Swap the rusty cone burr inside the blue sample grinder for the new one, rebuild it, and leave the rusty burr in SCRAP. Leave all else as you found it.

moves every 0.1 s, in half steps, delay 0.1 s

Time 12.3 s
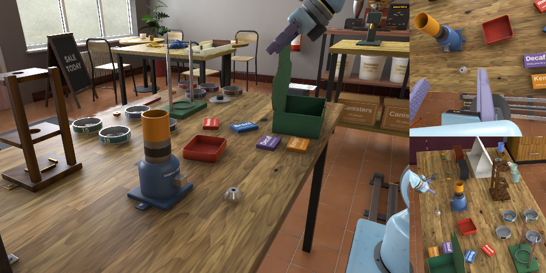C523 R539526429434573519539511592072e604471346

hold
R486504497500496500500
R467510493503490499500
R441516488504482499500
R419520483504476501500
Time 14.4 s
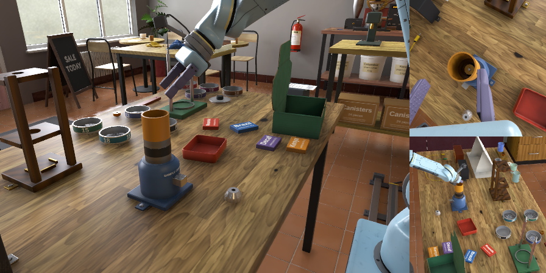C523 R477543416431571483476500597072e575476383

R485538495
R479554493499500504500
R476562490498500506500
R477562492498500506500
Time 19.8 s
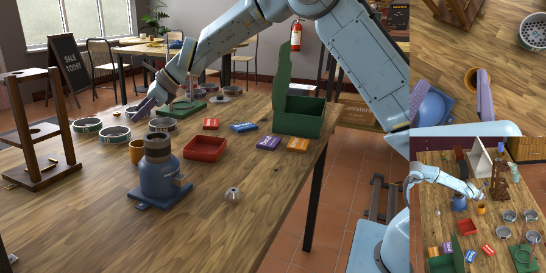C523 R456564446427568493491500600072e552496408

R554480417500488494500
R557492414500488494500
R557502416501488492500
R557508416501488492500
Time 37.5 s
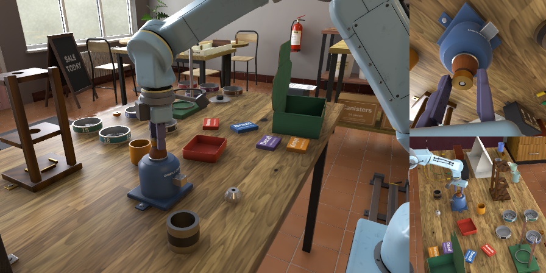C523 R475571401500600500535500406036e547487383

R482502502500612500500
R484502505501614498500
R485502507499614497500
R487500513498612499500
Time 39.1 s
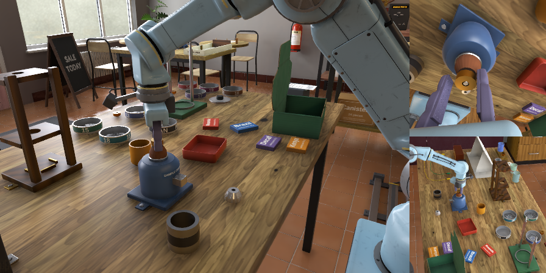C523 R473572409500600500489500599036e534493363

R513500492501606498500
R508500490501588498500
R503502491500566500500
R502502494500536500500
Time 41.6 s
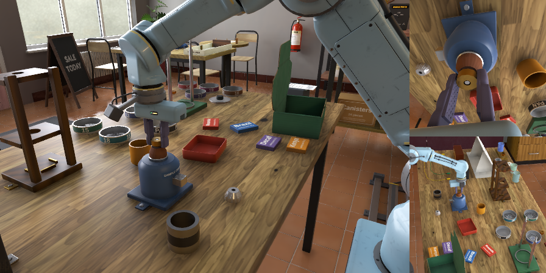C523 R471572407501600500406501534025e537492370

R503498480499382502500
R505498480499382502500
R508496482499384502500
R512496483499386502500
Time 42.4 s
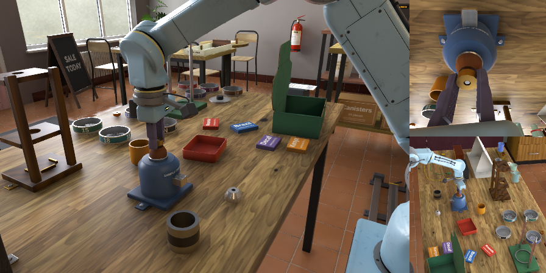C523 R472572403500600501481501402025e544489380

R518496498500390500500
R516496501499388502500
R516496503499390502500
R513496505500392500500
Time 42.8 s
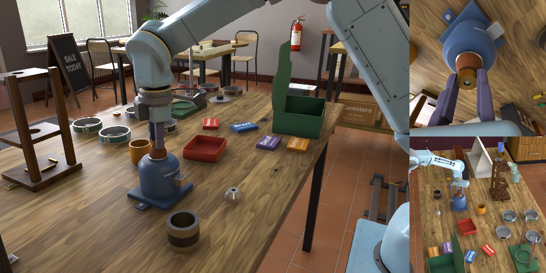C523 R475572403500600500558500419025e547488385

R512496508500392500500
R509496510499392502500
R507494511501392503500
R505494510501394503500
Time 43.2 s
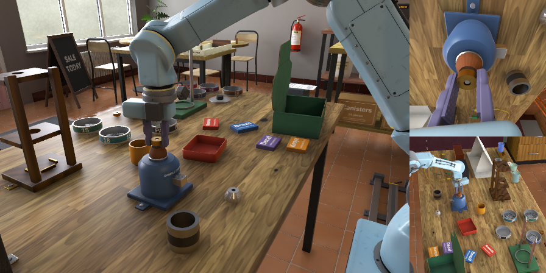C523 R476572405501600500599499485025e550489391

R501494509501398503500
R499494508499406502500
R500494506499426502500
R499494504499448502500
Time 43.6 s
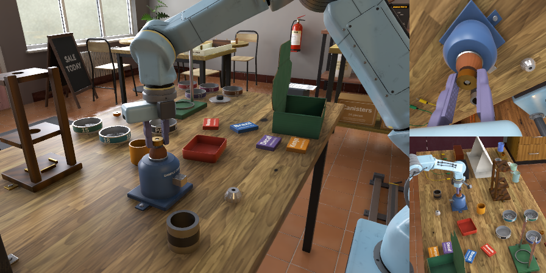C523 R476572407501600500585499552025e551491397

R499494502499472502500
hold
hold
R500500500500500500500
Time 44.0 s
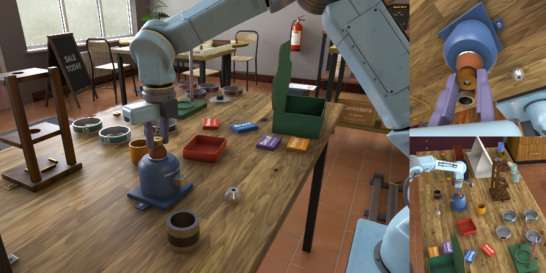C523 R476572408501600501575499566025e551491399

hold
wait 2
R500500500500500500511
hold
hold
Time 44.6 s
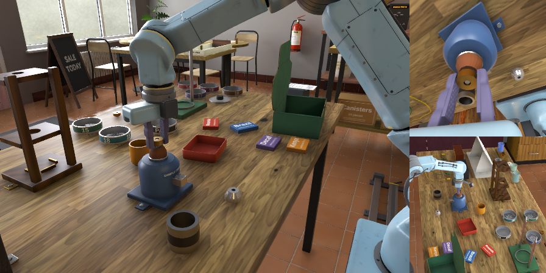C523 R476572408501600501575499566026e551492399

hold
hold
R504498499499510502500
R510494501499528502500
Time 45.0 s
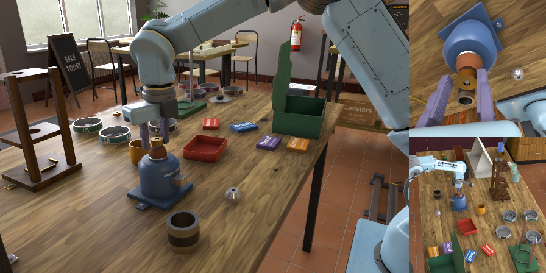C523 R476572408501600501575499566036e551492399

R511494498500554500500
R508500490498576499500
R503502484498592499500
R503500486501600498500
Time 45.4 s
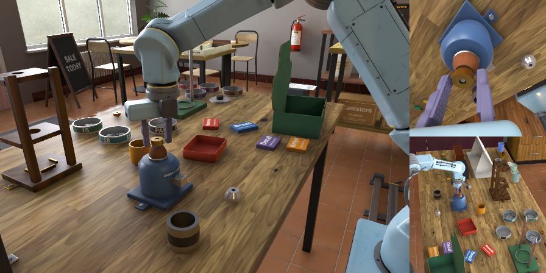C523 R478571407500600500594500534036e552489396

R499500485501602498500
R495498484500604500500
R493500485500604500500
R490500486501606498500
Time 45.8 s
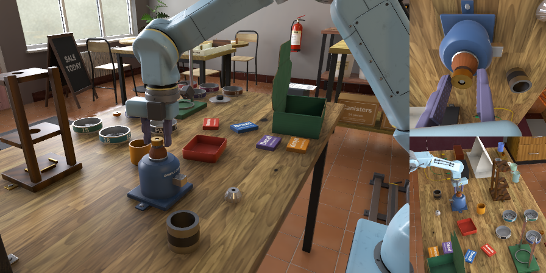C523 R478571404500600500592500460036e551487389

R487500489499608497500
R486500493498608499500
R485502495500608500500
R484500497501610498500
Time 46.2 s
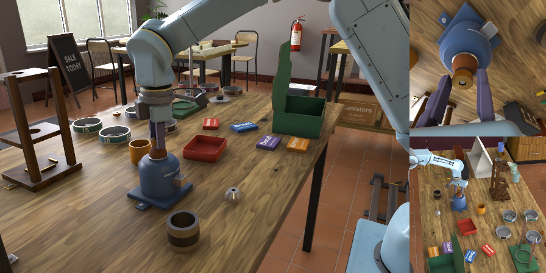C523 R475571401500600500535500406036e548487384

R483500500501612498500
R483500507499612497500
R484502509498614499500
R487502513500612500500
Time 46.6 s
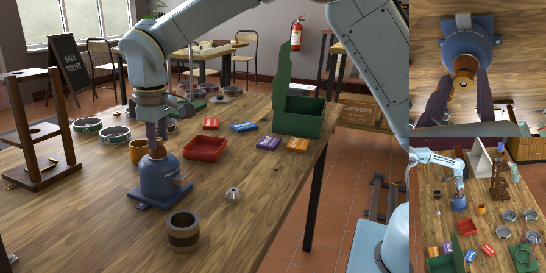C523 R472571401500600500453500411036e543489378

R489500513501614498500
R493500514499612497500
R497502516498614499500
R500500517500614500500
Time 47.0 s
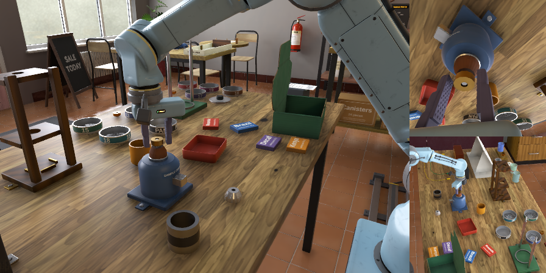C523 R469571404500600500403500476036e539491374

R502500518501612498500
R507500515499612497500
R510502514500612500500
R513502511500612500500
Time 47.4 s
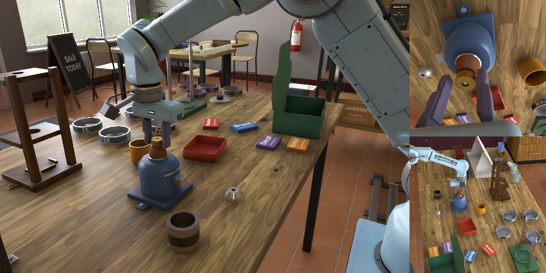C523 R470571408501600500418500557036e536493369

R514500507500612500500
R517500506498614499500
R516500501499612497500
R516502497501614498500
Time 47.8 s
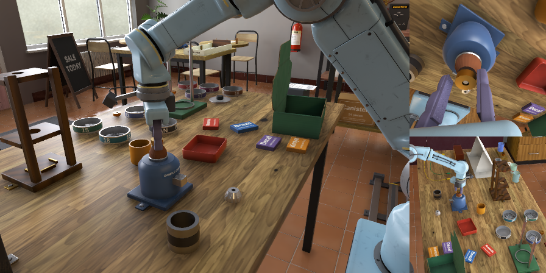C523 R473571410500600500488500599036e534493363

R513500492500608500500
R510500491500588500500
R505500493501564498500
R501500492501538498500
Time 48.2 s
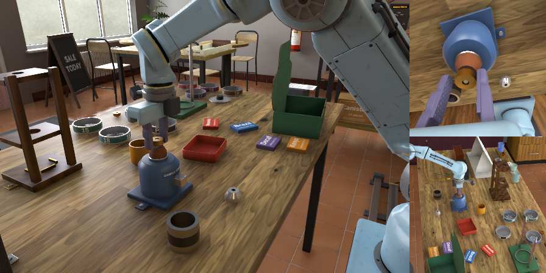C523 R476571408500600500561500579036e532495355

R499500496500516500481
hold
R499502497500500500500
hold
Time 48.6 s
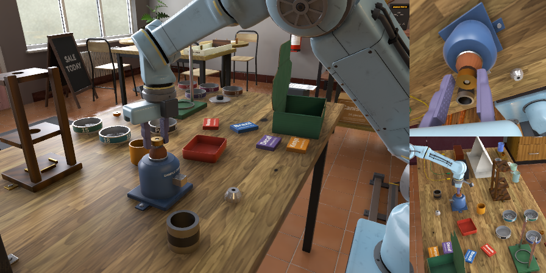C523 R476571408500600500575500566028e531496353

hold
hold
hold
hold
R498500499500478500500
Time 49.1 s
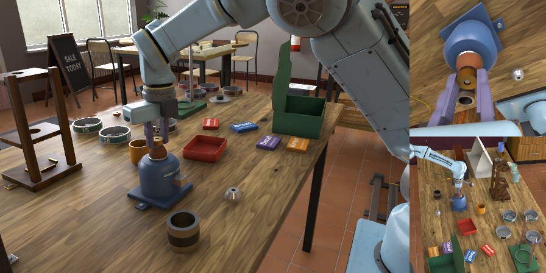C523 R476571408500600500575500566025e531496353

R496500501500456500500
R493500502500432500500
R490500503499412502500
R489500501499396502500
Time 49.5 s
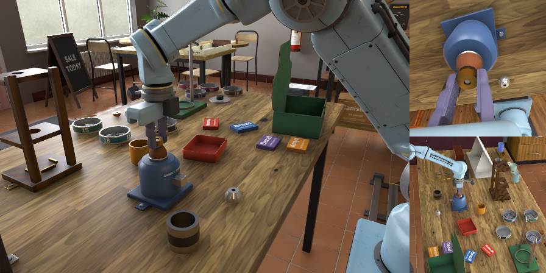C523 R475571408501600500546500589025e532495356

R487500500499386502500
R487500495499384502500
R487500494499382502500
R489500490499380502500
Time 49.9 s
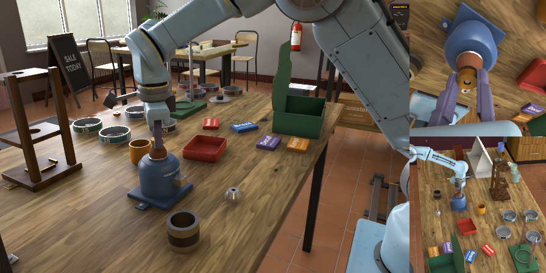C523 R473571409500600500466500594025e535493364

R490500486499380502500
R493498485499382502500
R496498482499380502500
R498498480499380502500
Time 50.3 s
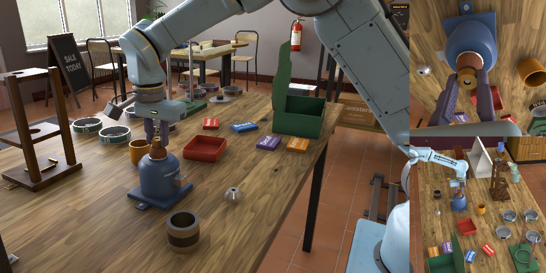C523 R471571407501600500406501534025e537492370

R502498482499382502500
R505498480499382502500
R508498482499382502500
R512498485499384502500
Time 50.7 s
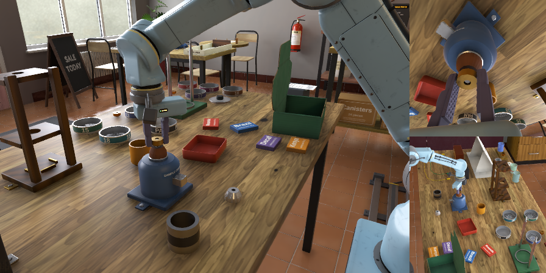C523 R471571404501600501414501449025e540490375

R513498486499386502500
R515498488499388502500
R516498491498388499500
R516498495498388499500
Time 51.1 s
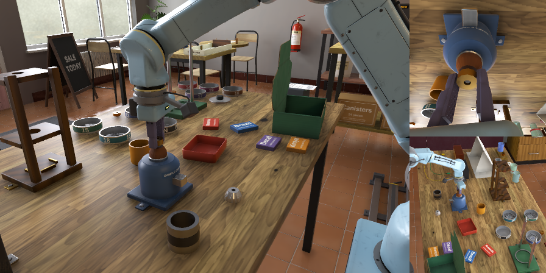C523 R472571403500600501480501402025e544489380

R518496498500386500500
R516496501500390500500
R516496503500392500500
R513496505500394500500
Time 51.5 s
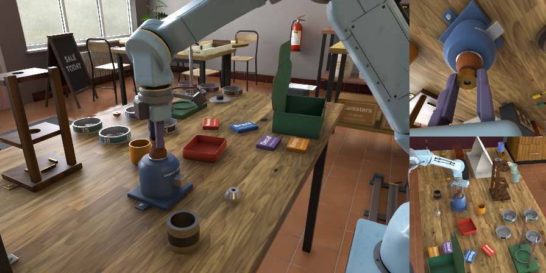C523 R475571403500600500558500419025e547488385

R510496508499392502500
R509496510499392502500
R507496511499392502500
R505496510501394503500
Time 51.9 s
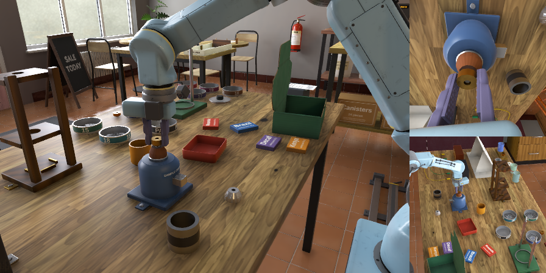C523 R476571405501600500599499484025e550489391

R501496509501398503500
R499496508499406502500
R500496506499424502500
R499494504499448502500
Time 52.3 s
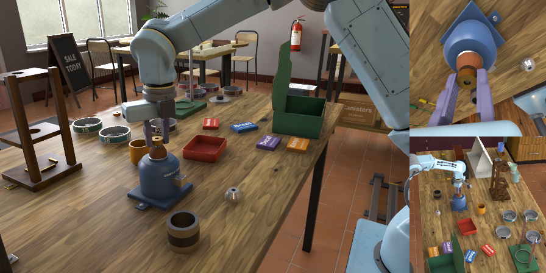C523 R476571407501600501585499552025e551490397

R501494503499472502500
hold
R503494499
hold
R502500501500500500500
hold
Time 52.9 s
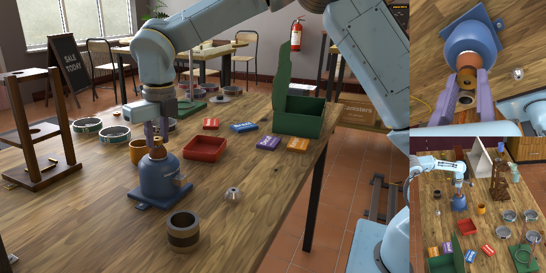C523 R476571408501600501575499566025e551491399

hold
hold
R500500500
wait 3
R500500500500500500511
hold
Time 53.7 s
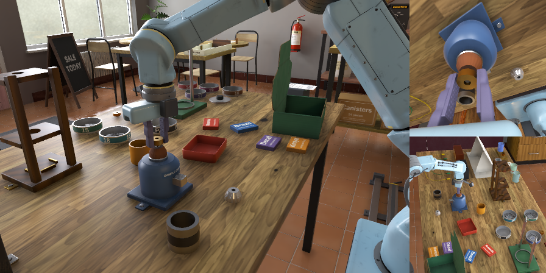C523 R476571408501600501575499566025e551491399

hold
hold
hold
R504498499499508502500
